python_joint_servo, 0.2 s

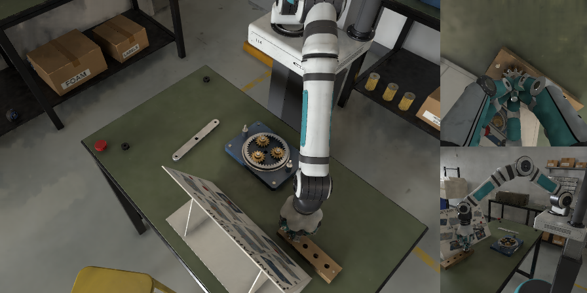R joints -44 55 78 0 46 -28, 514 445 929, 0 0 -100, 31 95 0, 9, tips 0 -11 147, 11 -3 148, 8 11 148, -8 10 147, -11 -3 148. Torso joints 795. Base. Camera 901 598 1839, -38 -45 -81, -74 67 -3
arm.servo_j([-0.774, 0.965, 1.364, 0.003, 0.810, -0.488])
arm.gripper.move(0.009)
arm.move_thumb(0.000, -0.011, 0.147)
arm.move_index(0.011, -0.003, 0.148)
arm.move_middle(0.008, 0.011, 0.148)
arm.move_ring(-0.008, 0.010, 0.147)
arm.move_little(-0.011, -0.003, 0.148)
torso.move(0.795)
base.move(0.000, 0.000, 0.000)

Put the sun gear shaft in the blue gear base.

arm.gripper.move(0.000)
arm.move_thumb(0.000, 0.006, 0.136)
arm.move_index(-0.012, 0.004, 0.129)
arm.move_middle(-0.008, -0.010, 0.130)
arm.move_ring(0.007, -0.010, 0.130)
arm.move_little(0.013, 0.004, 0.130)
